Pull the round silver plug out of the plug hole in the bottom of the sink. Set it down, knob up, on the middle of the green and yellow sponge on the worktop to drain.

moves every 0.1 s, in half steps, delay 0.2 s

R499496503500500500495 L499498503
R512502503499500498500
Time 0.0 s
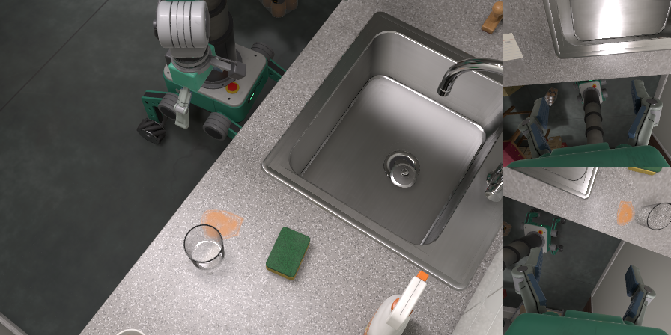C566 R462744395500600500454500411116e459659475 L543760479500600500454500411116e550697564

R533514505498498496488
R557524506498496494500
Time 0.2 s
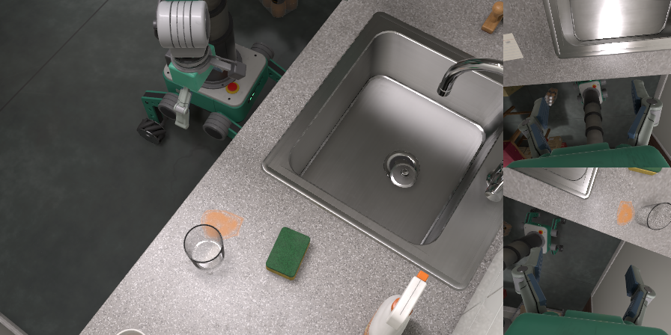C566 R462744395500600500454500411116e459659475 L543760479500600500454500411116e550697564

R574532505497494493482
R586538506496492491500e532520488 L500496504
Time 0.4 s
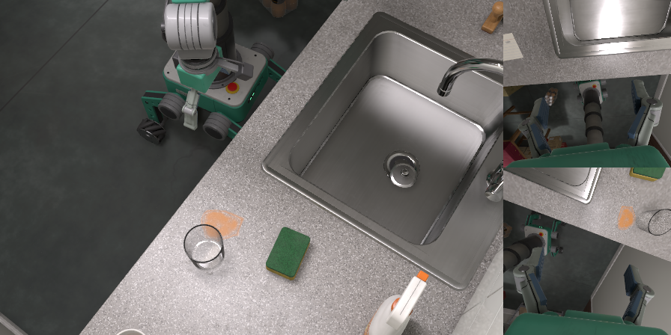C566 R467746395502600500455500411106e460659474 L542760479500600500454500411116e550697564

R595542507495492489491e536524487
R599544507496494486500e536526482
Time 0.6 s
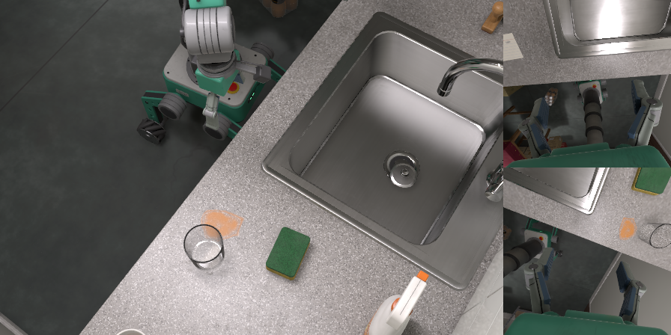C566 R476751395504600499457501410096e462661474 L543760479500600500454500411116e550697564

R598544505496494486492
R596544506494492487500e521520469
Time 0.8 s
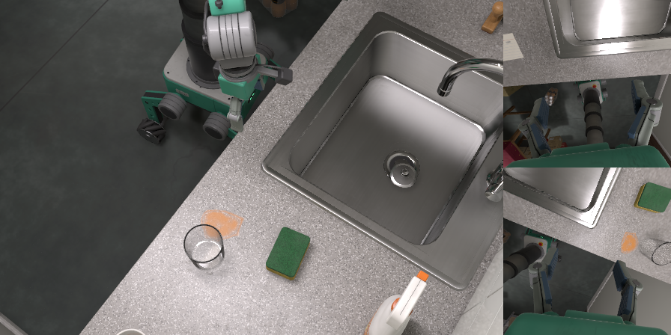C566 R486756395508600497460501408086e466663473 L543760479500600500454500411116e550697564

R599542507494492487492e517518464
R599542507496494486500
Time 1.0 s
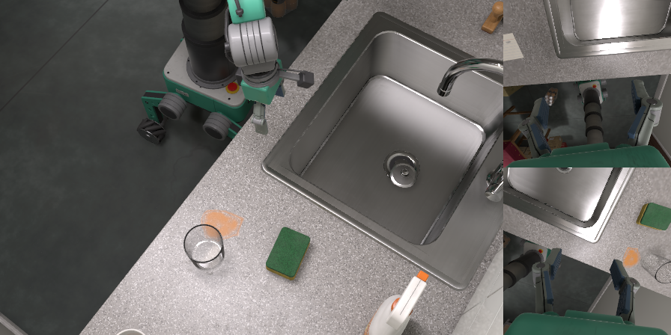C566 R497761396513599496462501407078e469666471 L543760479500600500454500411116e550697564

R598544505496494486492
R598546505494492487500
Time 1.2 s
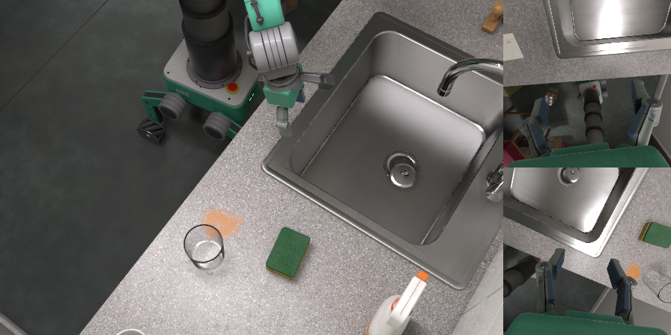C566 R508766396517598495465501406070e471668468 L543760479500600500454500411116e550697564

R596548506494492487491
R592552506495492489500e545552474
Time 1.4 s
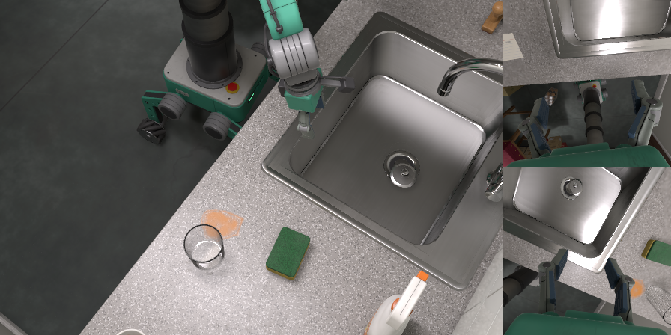C566 R519771396521598494467502406062e475671465 L543760479500600500454500411116e550697564

R588556507495492489492e545558474
R586564508496492486500e541560469
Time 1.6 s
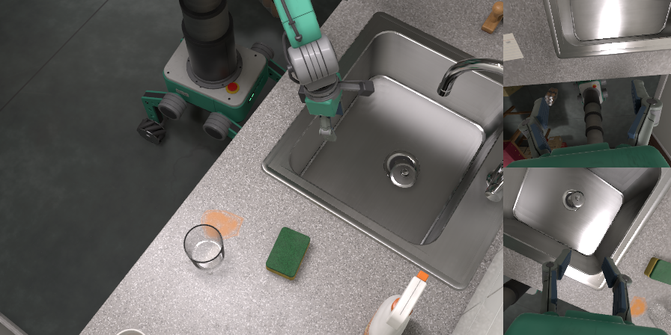C566 R530777396525597494470502405052e478675462 L543760479500600500454500411116e550697564

R581570506496494486500
R574574505494494487500
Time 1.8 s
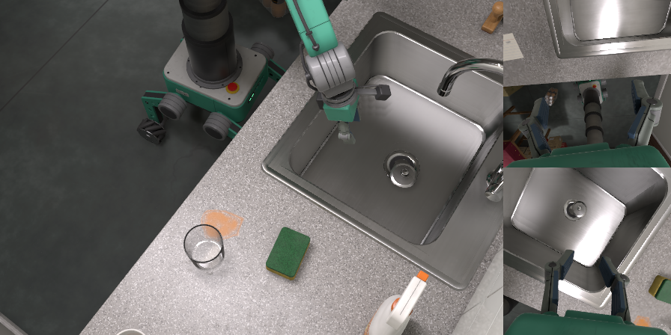C566 R540784397529596493473501404044e483681460 L543760479500600500454500411116e550696564

R569580507494492487500
R562584508494492487500
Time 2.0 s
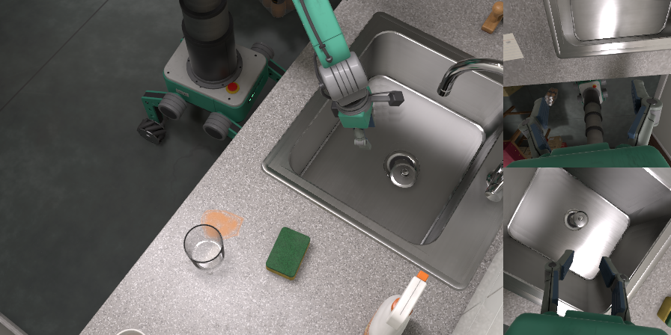C566 R548792397533594493475501403044e487688456 L543760479500600500454500411116e550696564

R558588508494494487497
R552592508495494489500e527590467
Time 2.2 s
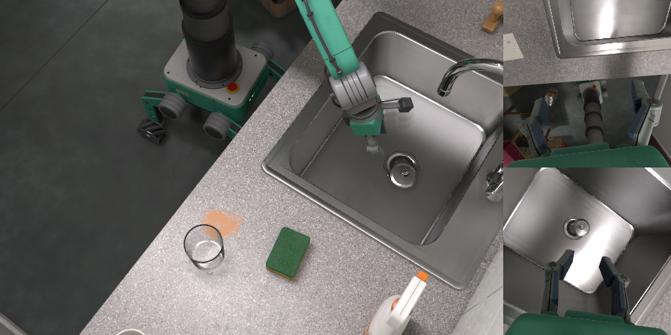C566 R556802398537593493479501402044e491695452 L543760479500600500454500411116e550696564

R544594507e530602478
R535588506e526600484
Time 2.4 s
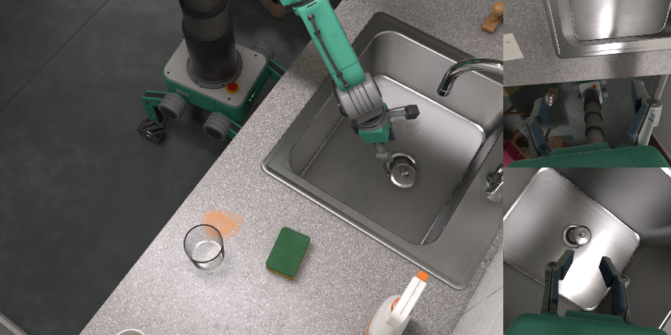C566 R562812399541591492481500402044e493703448 L543760479500600500454500411116e550696564

R529576507e520592491
R520558506e514576498
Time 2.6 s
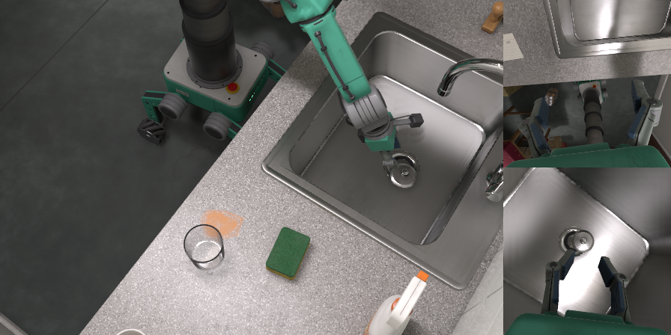C566 R567823399542590492482500402041e496713446 L543760479500600500454500411116e550696564

R511542506499500498500e507558497
R505522502e506542499
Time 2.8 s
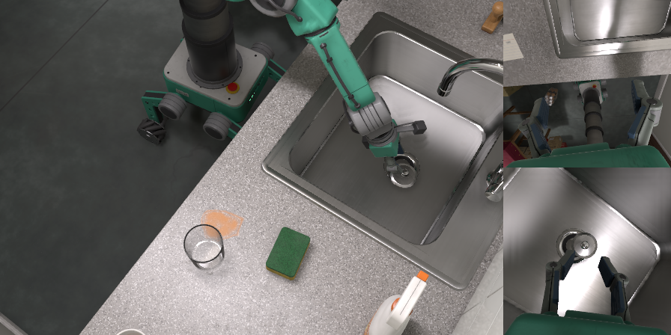C566 R570831400542590492482500402041e498722445 L543760479500600500454500411116e550696564

Re502522499
hold
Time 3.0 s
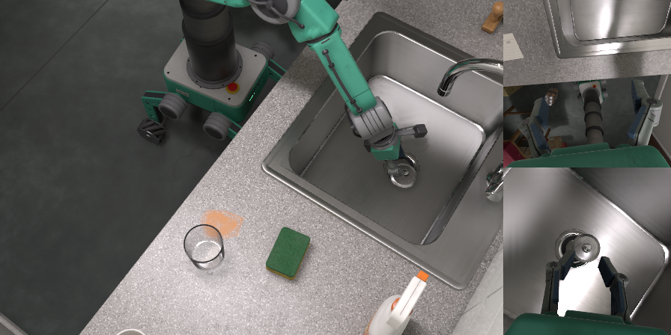C566 R571835400543590492482500402041e499727445 L543760479500600500454500411116e550696564

hold
hold
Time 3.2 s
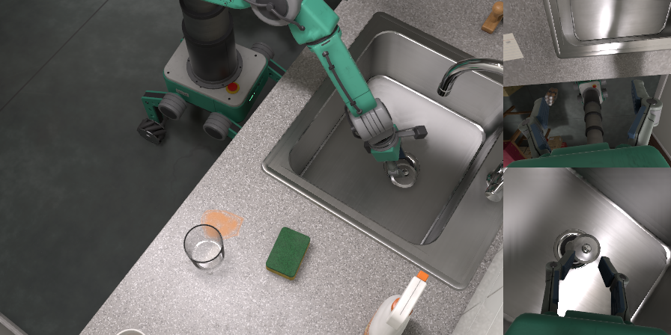C566 R572836400543590492482500402041e500729445 L543760479500600500454500411116e550696564

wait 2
R497492503
hold
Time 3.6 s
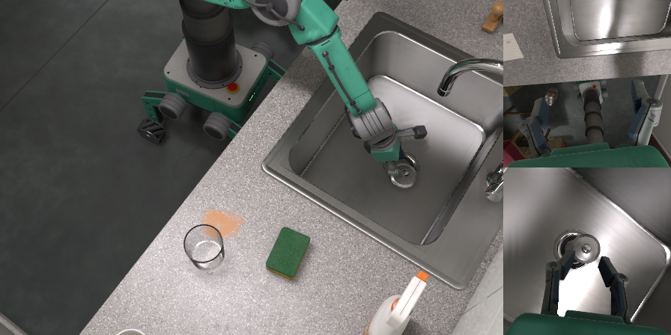C566 R572836400543590492482500402041e499729445 L543760479500600500454500411116e550696564

hold
R497496503
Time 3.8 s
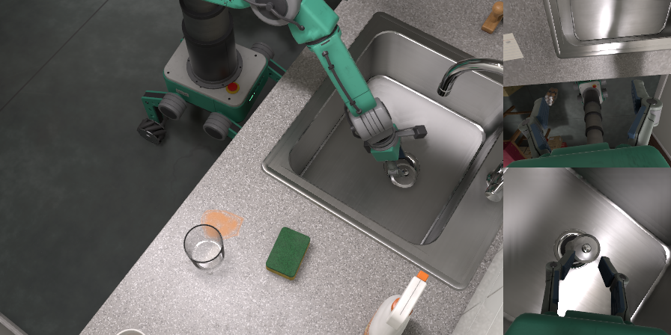C566 R572835400543590492482500402041e499728445 L543760479500600500454500411116e550696564

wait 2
R501504502
R507516501
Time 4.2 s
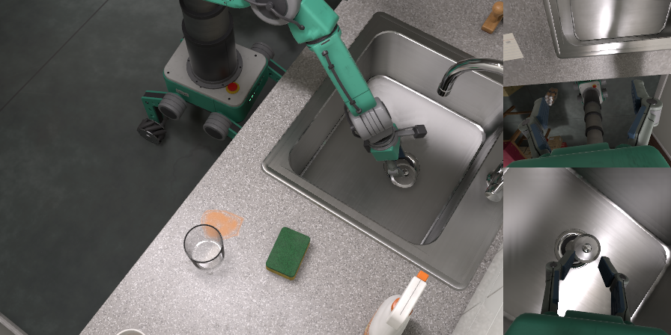C566 R571835400543590492482500402041e499728445 L543760479500600500454500411116e550696564

R512528502 L499498503
R515534500
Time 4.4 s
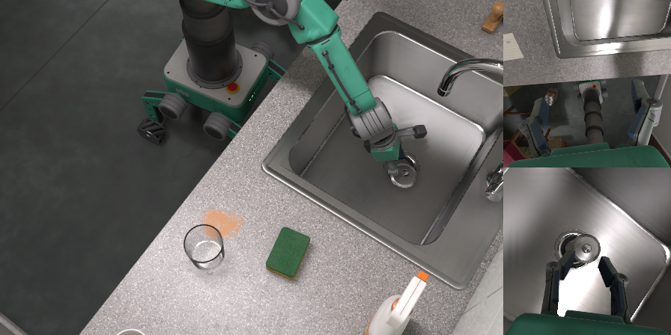C566 R572836400543590492482500402041e500729445 L543760479500600500454500411116e550696564

R513532501
R512526502
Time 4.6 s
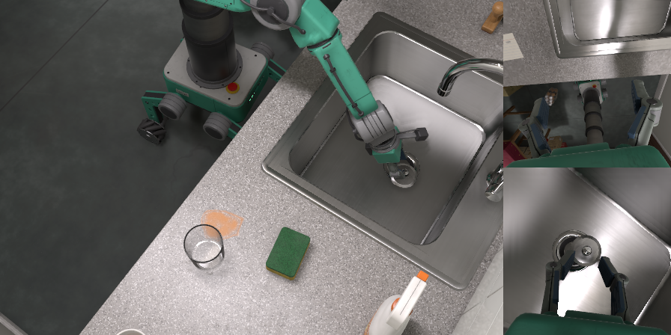C566 R573839400543590492482500402041e500733445 L543760479500600500454500411116e550696564

R507516501499500498500
R503508503
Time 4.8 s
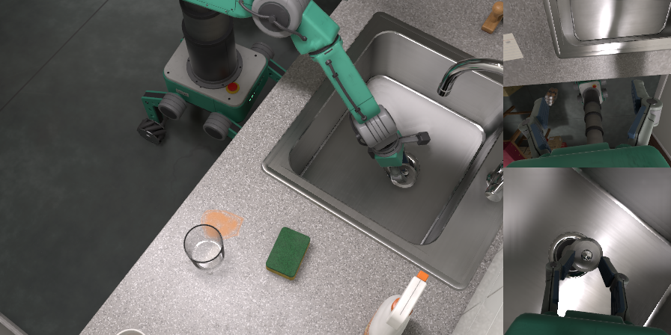C566 R575843399543590492482500402041e500739445 L543760479500600500454500411116e550696564

R501502502
hold
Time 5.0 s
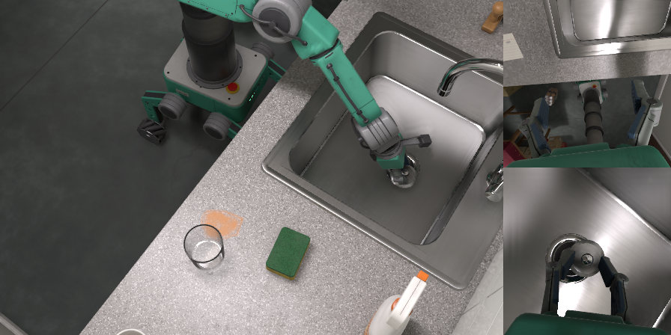C566 R576846399543590492482500402041e500743445 L543760479500600500454500411116e550696564

hold
R497494503500500500460
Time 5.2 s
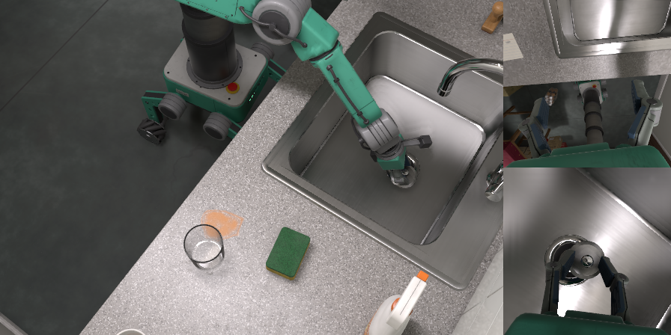C566 R577847399543590492482500402041e500744445 L543760479500600500454500411116e550696564

hold
hold
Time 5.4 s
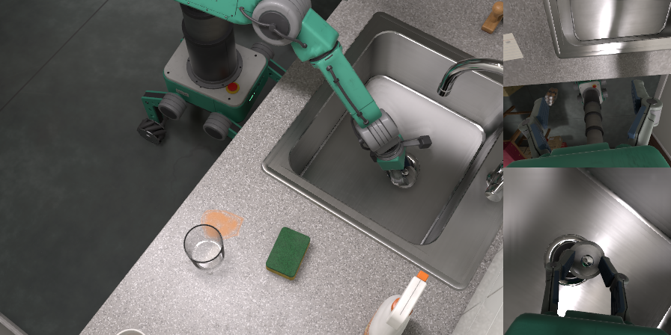C566 R577847399543590492482500402041e500744444 L543760479500600500454500411116e550696564

hold
hold
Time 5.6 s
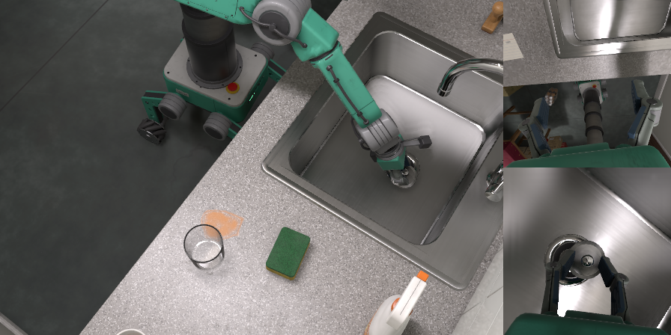C566 R577847399543590492482500402035e500744445 L543760479500600500454500411116e550696564

hold
hold
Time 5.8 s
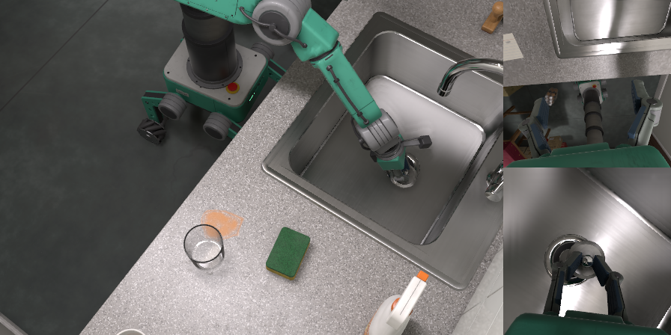C566 R577847399543590492482500402020e500744445 L543760479500600500454500411116e550696564

hold
R498482501
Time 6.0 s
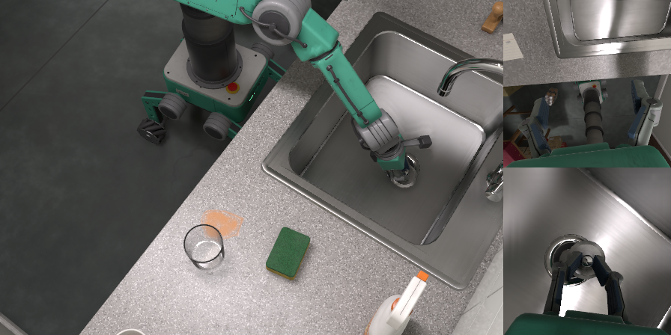C566 R577847399543590492482500402019e500744445 L543760479500600500454500411116e550696564

R496468502
R494450502
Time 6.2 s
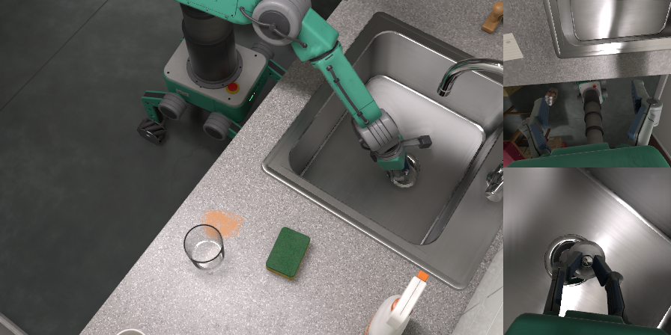C566 R577847399543590492482500402019e500744445 L543760479500600500454500411116e550696564

R489434500
R480414494e498430505
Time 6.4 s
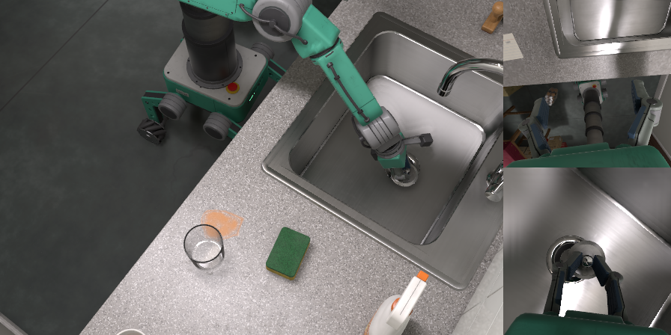C566 R577843399543590492482500402019e500741445 L543760479500600500454500411116e550696564

R467404490e491416504
R460400489e486414502
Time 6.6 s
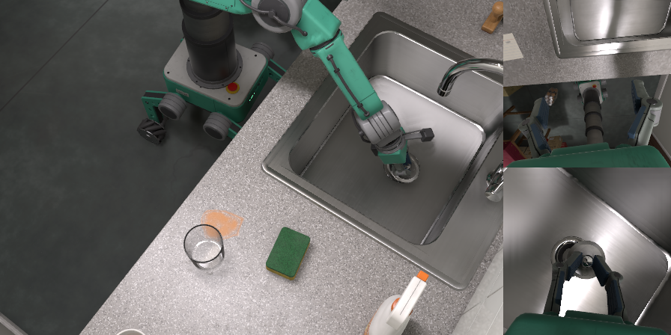C566 R575835399543590492482500402019e500734445 L543760479500600500454500411116e550696564

R457400486e478416501
R458400483500508500500e481424512
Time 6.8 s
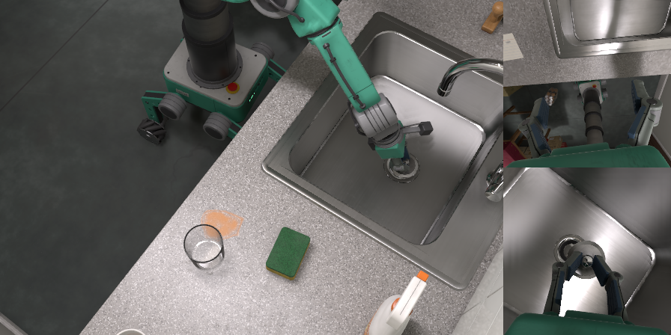C566 R572825397544590492482500402019e499724445 L543760479500600500454500411116e550696564

R455402482500518500500
R450406476501522502500
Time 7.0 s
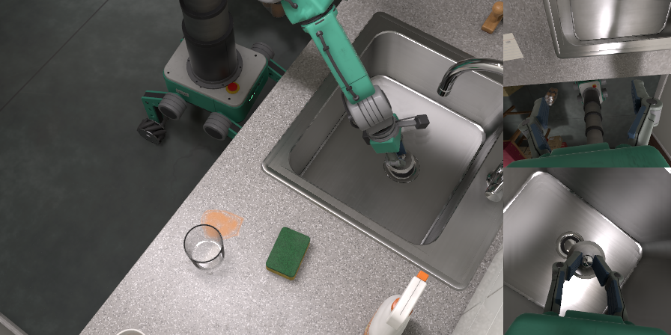C566 R567814396544590491481500402019e496713445 L543760479500600500454500411116e550696564

R444412467501524502500
R439424459500524500500
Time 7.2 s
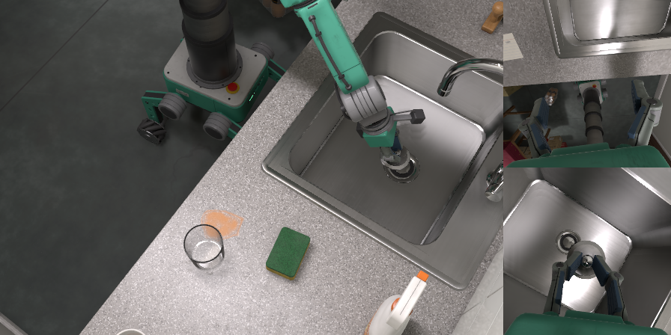C566 R563804393543589488473500404019e494704448 L543760479500600500454500411116e550696564

R433432451500524500500
R429444442501524502500
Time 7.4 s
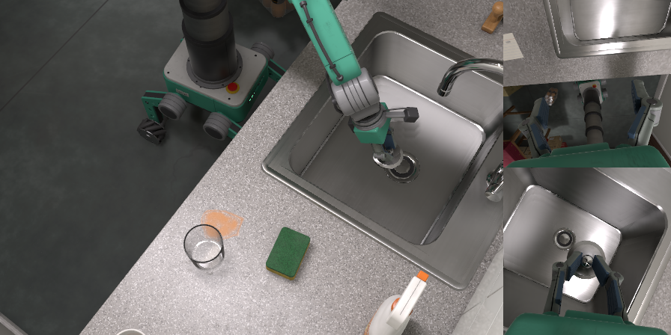C566 R556795390542590485465500406019e491696450 L543760479500600500454500411116e550696564

R426458436499522503500e485484491
R426470434498522501500e486492482
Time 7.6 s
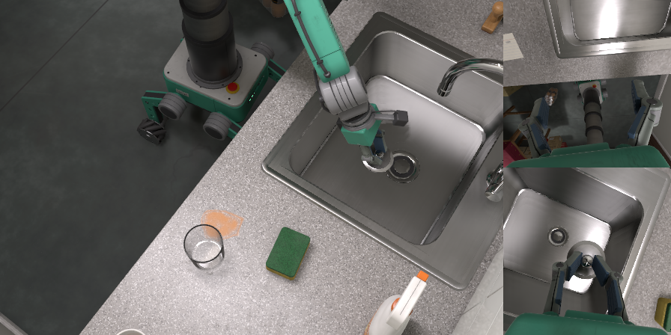C566 R549789384540590481457501410019e487690450 L543760479500600500454500411116e550697564

R425478432500524500500e484496474
R423486429500524500500e485504465
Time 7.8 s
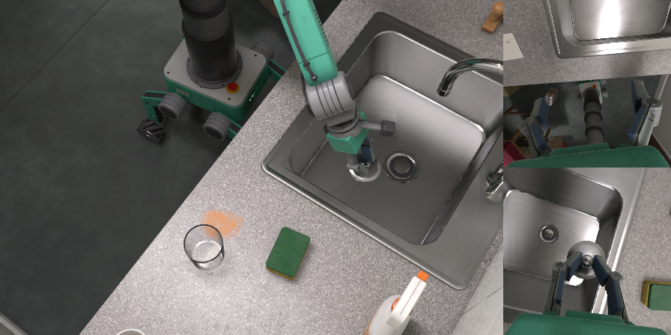C566 R541785376538590478450500414019e485688449 L543760479500600500454500411116e550696564

R425492428498524501500e488508462
R425494428498524501500e490512461
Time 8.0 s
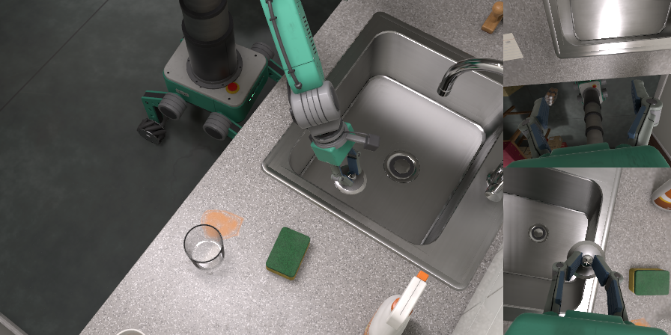C566 R533783368536590475442500419019e482686446 L543760479500600500454500411116e550697564

R425494428500522500500e489516459
R423498429500522500500
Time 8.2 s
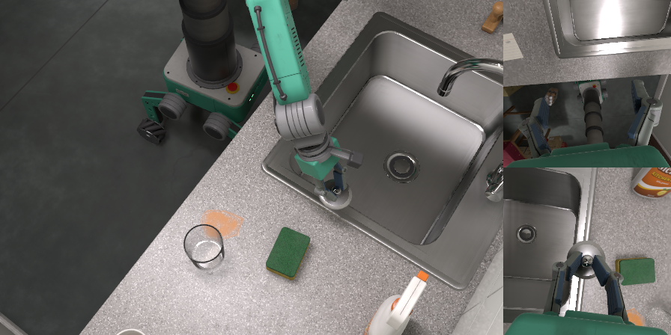C566 R525783360534590471435500424019e480686442 L543760479500600500454500411116e550697564

R426500430498522501500
R437504440498518501500
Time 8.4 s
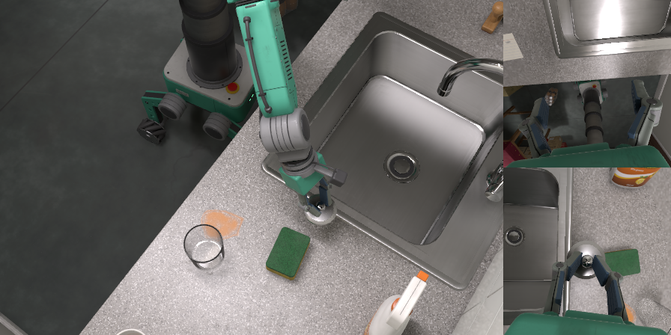C566 R516783352531590469429501430019e478687438 L543760479500600500454500411116e550696564

R449510452498512501500
R461510467
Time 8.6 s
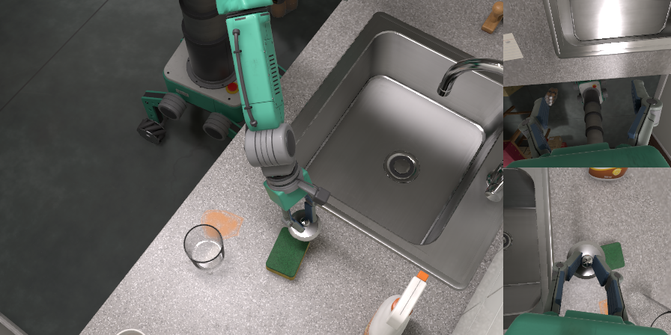C566 R508784344528590466423500436019e476688433 L543760479500600500454500411116e550696564

R473508479
R488502492
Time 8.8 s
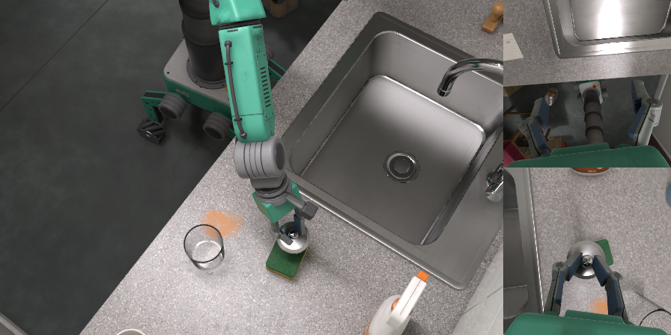C566 R503786339527590465421500439019e474690429 L543760479500600500454500411116e550696564

hold
R500494504
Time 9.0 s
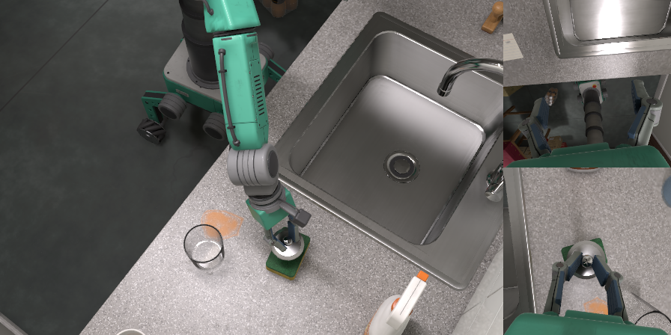C566 R501787337527590465421500439019e472690426 L543760479500600500454500411116e550696564

hold
hold
